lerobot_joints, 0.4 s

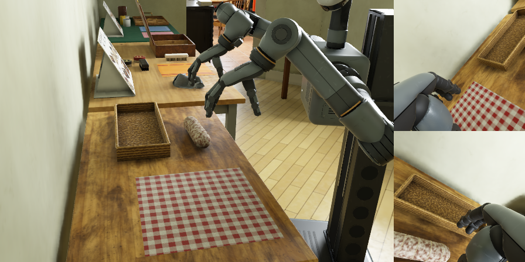R joints 102 39 -64 97 -107 93 -104, 485 88 199, 0 0 -100, 100 3 0, 91, tips 17 -8 124, 28 99 125, 6 101 125, -17 101 121. L joints -22 74 64 126 90 -97 18, 383 470 239, 0 0 -100, -100 0 0, 96, tips 17 13 122, 29 -106 123, 6 -107 125, -18 -107 121. Torso joints 495. Base. Camera 369 1390 578, 11 -91 -40, -99 -12 1
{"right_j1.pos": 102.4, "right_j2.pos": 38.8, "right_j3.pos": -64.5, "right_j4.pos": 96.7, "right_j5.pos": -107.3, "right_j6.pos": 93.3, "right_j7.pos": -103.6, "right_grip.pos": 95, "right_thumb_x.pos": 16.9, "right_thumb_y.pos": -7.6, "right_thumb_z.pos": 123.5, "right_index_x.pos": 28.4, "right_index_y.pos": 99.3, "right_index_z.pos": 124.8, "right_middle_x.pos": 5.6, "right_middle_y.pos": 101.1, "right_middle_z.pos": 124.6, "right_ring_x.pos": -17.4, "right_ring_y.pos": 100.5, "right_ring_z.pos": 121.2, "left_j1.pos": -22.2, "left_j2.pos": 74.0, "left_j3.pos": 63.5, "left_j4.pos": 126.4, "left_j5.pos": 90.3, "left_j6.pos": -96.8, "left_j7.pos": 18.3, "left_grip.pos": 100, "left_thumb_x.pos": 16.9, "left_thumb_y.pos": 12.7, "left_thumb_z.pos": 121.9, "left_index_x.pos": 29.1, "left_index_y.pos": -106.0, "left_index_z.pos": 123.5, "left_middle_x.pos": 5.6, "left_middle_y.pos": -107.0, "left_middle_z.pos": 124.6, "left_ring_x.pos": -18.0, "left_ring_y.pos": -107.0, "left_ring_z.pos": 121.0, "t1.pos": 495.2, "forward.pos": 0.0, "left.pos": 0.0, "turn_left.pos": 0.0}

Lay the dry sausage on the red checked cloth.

{"right_j1.pos": 96.8, "right_j2.pos": 35.1, "right_j3.pos": -68.4, "right_j4.pos": 94.8, "right_j5.pos": -112.2, "right_j6.pos": 82.0, "right_j7.pos": -111.5, "right_grip.pos": 79, "right_thumb_x.pos": 17.0, "right_thumb_y.pos": 2.1, "right_thumb_z.pos": 123.7, "right_index_x.pos": 28.1, "right_index_y.pos": 93.4, "right_index_z.pos": 124.9, "right_middle_x.pos": 5.6, "right_middle_y.pos": 93.5, "right_middle_z.pos": 124.6, "right_ring_x.pos": -17.0, "right_ring_y.pos": 93.0, "right_ring_z.pos": 121.1, "left_j1.pos": -22.2, "left_j2.pos": 73.9, "left_j3.pos": 63.6, "left_j4.pos": 126.4, "left_j5.pos": 90.3, "left_j6.pos": -96.8, "left_j7.pos": 18.2, "left_grip.pos": 100, "left_thumb_x.pos": 16.9, "left_thumb_y.pos": 12.7, "left_thumb_z.pos": 121.9, "left_index_x.pos": 29.1, "left_index_y.pos": -106.0, "left_index_z.pos": 123.5, "left_middle_x.pos": 5.6, "left_middle_y.pos": -107.0, "left_middle_z.pos": 124.6, "left_ring_x.pos": -18.0, "left_ring_y.pos": -107.0, "left_ring_z.pos": 121.0, "t1.pos": 495.2, "forward.pos": 0.0, "left.pos": 0.0, "turn_left.pos": 0.0}
